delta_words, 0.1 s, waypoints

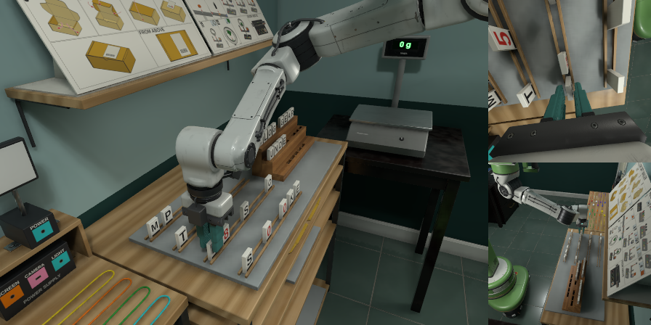R -90 465 533, 0 100 0, 89 0 -46, 21. Base. Camera 520, -2 46 89, 100 4 0

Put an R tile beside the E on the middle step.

R right 0 tipaway 1 tipleft 1 close 21 B500500500
